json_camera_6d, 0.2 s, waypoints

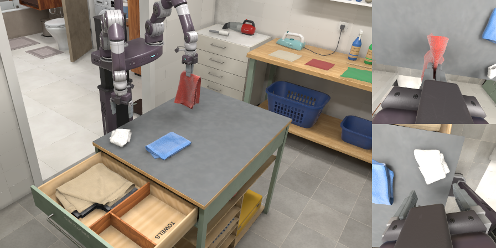R -348 -59 1818, -4 85 53, -94 -21 27, 92. L 20 -302 2001, -4 85 52, -62 39 -68, 10. Base. Camera 1911, 4 -85 -52
{"right": {"position": [-0.348, -0.059, 1.818], "rotation": [-0.338, 0.486, -0.806, -0.940, -0.210, 0.268], "gripper": 0.092}, "left": {"position": [0.020, -0.302, 2.001], "rotation": [0.784, 0.349, -0.513, -0.620, 0.393, -0.680], "gripper": 0.010}, "base": [0.000, 0.000, 0.000]}

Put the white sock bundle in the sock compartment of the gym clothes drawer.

{"right": {"position": [-0.346, -0.059, 1.818], "rotation": [-0.347, 0.480, -0.806, -0.937, -0.216, 0.275], "gripper": 0.092}, "left": {"position": [0.021, -0.302, 2.002], "rotation": [0.782, 0.352, -0.515, -0.622, 0.391, -0.678], "gripper": 0.006}, "base": [-0.027, -0.026, 0.001]}
